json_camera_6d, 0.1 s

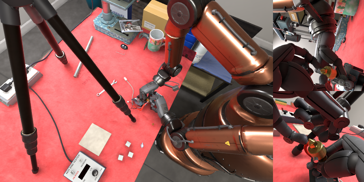R 40 61 691, -17 87 47, -93 2 -38, 0, tips 12 45 100, 18 32 101, 4 29 97, -8 37 47. L 62 44 644, -61 -11 78, 1 99 15, 8, tips 15 -25 90, 15 -54 92, 5 -37 61, -8 -34 54. Camera 1466, 6 -41 -91
{"right": {"position": [0.040, 0.061, 0.691], "rotation": [0.335, 0.496, -0.801, -0.926, 0.017, -0.377], "gripper": 0.000, "thumb": [0.012, 0.045, 0.100], "index": [0.018, 0.032, 0.101], "middle": [0.004, 0.029, 0.097], "ring": [-0.008, 0.037, 0.047]}, "left": {"position": [0.062, 0.044, 0.644], "rotation": [0.790, -0.099, 0.605, 0.009, 0.989, 0.149], "gripper": 0.008, "thumb": [0.015, -0.025, 0.090], "index": [0.015, -0.054, 0.092], "middle": [0.005, -0.037, 0.061], "ring": [-0.008, -0.034, 0.054]}}

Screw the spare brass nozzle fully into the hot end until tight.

{"right": {"position": [0.039, 0.061, 0.691], "rotation": [0.336, 0.495, -0.801, -0.926, 0.017, -0.377], "gripper": 0.000, "thumb": [0.018, 0.064, 0.089], "index": [0.009, 0.013, 0.086], "middle": [0.004, 0.026, 0.095], "ring": [-0.008, 0.036, 0.047]}, "left": {"position": [0.062, 0.047, 0.643], "rotation": [0.731, -0.467, 0.497, 0.309, 0.877, 0.369], "gripper": 0.007, "thumb": [0.015, -0.025, 0.090], "index": [0.015, -0.054, 0.092], "middle": [0.006, -0.037, 0.062], "ring": [-0.008, -0.034, 0.055]}}
